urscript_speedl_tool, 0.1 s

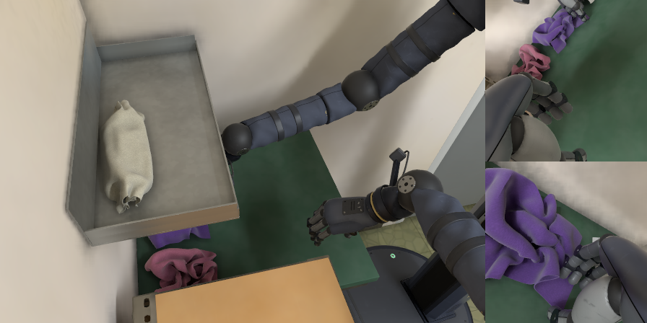R -119 794 558, 0 100 0, -100 0 3, 35, tips 15 22 124, 21 71 125, 4 72 125, -12 72 122, -28 74 109. L 192 695 391, 0 100 0, 98 0 -20, 45, tips 15 -17 124, 21 -77 125, 4 -77 125, -12 -78 122, -27 -80 109. Camera 818, 0 76 64, 100 1 0

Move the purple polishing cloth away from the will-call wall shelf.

speedl(in_tool([0.000, 0.000, 0.000, 0.00, 0.00, 0.00]), a=5) # right
rq_move(164) # right
set_thumb([0.000, 0.000, 0.000]) # right
set_index([0.000, 0.000, 0.000]) # right
set_middle([0.000, 0.000, 0.000]) # right
set_ring([0.000, 0.000, 0.000]) # right
set_little([0.000, 0.000, 0.000]) # right
speedl(in_tool([0.000, 0.000, 0.000, 0.00, 0.00, 0.00]), a=5) # left
rq_move(134) # left
set_thumb([0.000, 0.000, 0.000]) # left
set_index([0.000, 0.000, 0.000]) # left
set_middle([0.000, 0.000, 0.000]) # left
set_ring([0.000, 0.000, 0.000]) # left
set_little([0.000, 0.000, 0.000]) # left
